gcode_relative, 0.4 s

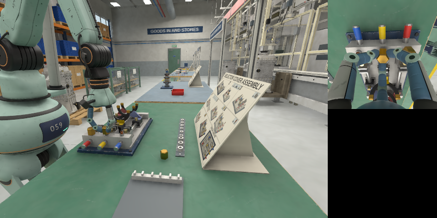R 357 -74 891, 0 0 -100, -85 53 0, 18, tips 0 -15 146, 15 9 146, -15 9 146. Base. Camera 646 -556 1120, -14 95 -29, 99 14 -2

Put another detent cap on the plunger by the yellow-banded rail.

G91 G1 X-1.4 Y2.7 Z-0.4 A0.0 B0.0 C-23.7 S2.5
